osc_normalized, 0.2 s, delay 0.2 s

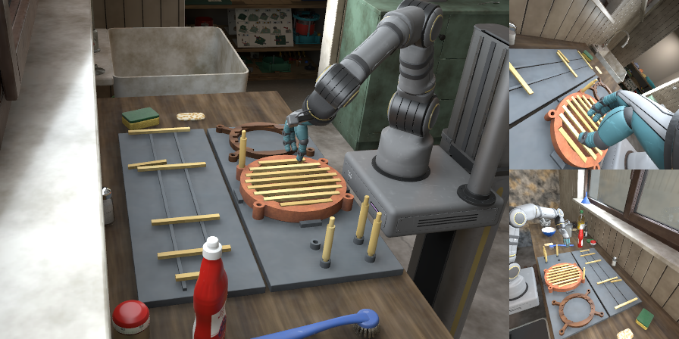R 412 154 209, 0 -1 -100, 12 -99 1, 30, tips 13 18 105, 20 61 106, 5 60 105. Base. Camera 793 1138 779, -25 -82 -51, -97 25 6

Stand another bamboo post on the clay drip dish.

[-0.068, 0.254, -0.051, 0.006, 0.004, 0.138, 0.26, 0.000, 0.000, 0.000, 0.000, 0.000, 0.000, 0.000, 0.000, 0.000, 0.000, 0.000, 0.000]
